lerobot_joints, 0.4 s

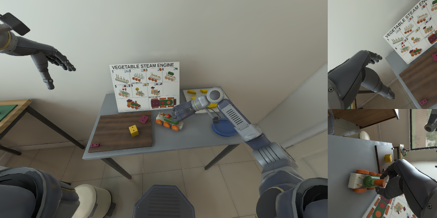R joints 42 56 -69 90 94 -77 -103, 484 -49 89, 45 37 -81, -62 79 1, 13, tips 15 27 124, 15 64 126, 7 45 63, -10 43 56, -22 42 51. L joints 74 95 -43 91 84 -102 16, 452 386 358, 0 0 -100, -100 0 0, 96, tips 15 12 123, 21 -106 124, 4 -106 125, -13 -107 122, -28 -104 102. Torso joints 579. Base. Camera 112 4 578, 66 2 -75, 3 -100 0
{"right_j1.pos": 42.1, "right_j2.pos": 55.8, "right_j3.pos": -69.1, "right_j4.pos": 90.4, "right_j5.pos": 94.1, "right_j6.pos": -76.6, "right_j7.pos": -102.6, "right_grip.pos": 14, "right_thumb_x.pos": 14.7, "right_thumb_y.pos": 26.6, "right_thumb_z.pos": 124.5, "right_index_x.pos": 15.4, "right_index_y.pos": 64.5, "right_index_z.pos": 125.5, "right_middle_x.pos": 6.5, "right_middle_y.pos": 45.4, "right_middle_z.pos": 62.6, "right_ring_x.pos": -9.9, "right_ring_y.pos": 42.9, "right_ring_z.pos": 56.0, "right_little_x.pos": -22.0, "right_little_y.pos": 42.0, "right_little_z.pos": 50.7, "left_j1.pos": 73.5, "left_j2.pos": 94.8, "left_j3.pos": -43.0, "left_j4.pos": 91.3, "left_j5.pos": 84.3, "left_j6.pos": -101.6, "left_j7.pos": 16.3, "left_grip.pos": 100, "left_thumb_x.pos": 15.1, "left_thumb_y.pos": 12.0, "left_thumb_z.pos": 123.1, "left_index_x.pos": 21.1, "left_index_y.pos": -105.7, "left_index_z.pos": 124.2, "left_middle_x.pos": 4.0, "left_middle_y.pos": -106.2, "left_middle_z.pos": 125.3, "left_ring_x.pos": -12.5, "left_ring_y.pos": -106.9, "left_ring_z.pos": 121.5, "left_little_x.pos": -28.1, "left_little_y.pos": -104.4, "left_little_z.pos": 102.2, "t1.pos": 579.4, "forward.pos": 0.0, "left.pos": 0.0, "turn_left.pos": 0.0}

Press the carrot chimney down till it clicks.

{"right_j1.pos": 39.4, "right_j2.pos": 63.9, "right_j3.pos": -68.2, "right_j4.pos": 88.0, "right_j5.pos": 99.1, "right_j6.pos": -82.3, "right_j7.pos": -94.6, "right_grip.pos": 17, "right_thumb_x.pos": 15.5, "right_thumb_y.pos": 25.1, "right_thumb_z.pos": 124.4, "right_index_x.pos": 15.5, "right_index_y.pos": 68.6, "right_index_z.pos": 125.5, "right_middle_x.pos": 6.6, "right_middle_y.pos": 44.0, "right_middle_z.pos": 68.9, "right_ring_x.pos": -9.9, "right_ring_y.pos": 41.0, "right_ring_z.pos": 63.4, "right_little_x.pos": -22.1, "right_little_y.pos": 40.4, "right_little_z.pos": 56.0, "left_j1.pos": 73.4, "left_j2.pos": 94.9, "left_j3.pos": -43.0, "left_j4.pos": 91.1, "left_j5.pos": 84.3, "left_j6.pos": -101.6, "left_j7.pos": 16.2, "left_grip.pos": 100, "left_thumb_x.pos": 15.1, "left_thumb_y.pos": 12.0, "left_thumb_z.pos": 123.1, "left_index_x.pos": 21.1, "left_index_y.pos": -105.7, "left_index_z.pos": 124.2, "left_middle_x.pos": 4.0, "left_middle_y.pos": -106.2, "left_middle_z.pos": 125.3, "left_ring_x.pos": -12.5, "left_ring_y.pos": -106.9, "left_ring_z.pos": 121.5, "left_little_x.pos": -28.1, "left_little_y.pos": -104.4, "left_little_z.pos": 102.2, "t1.pos": 578.6, "forward.pos": 0.0, "left.pos": 0.0, "turn_left.pos": 0.0}
